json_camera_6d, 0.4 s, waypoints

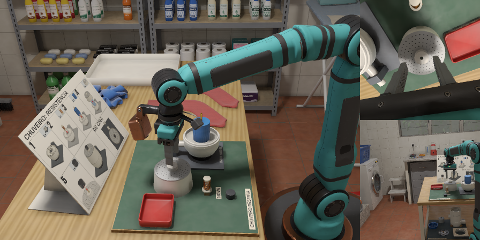R -23 103 1126, 3 85 53, -27 51 -82, 50. Camera 805, -3 -85 -53
{"arm": {"position": [-0.023, 0.103, 1.126], "rotation": [0.963, 0.116, -0.241, -0.266, 0.514, -0.816], "gripper": 0.050}}

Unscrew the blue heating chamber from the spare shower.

{"arm": {"position": [0.007, 0.016, 1.127], "rotation": [0.260, 0.505, -0.823, -0.965, 0.160, -0.207], "gripper": 0.074}}
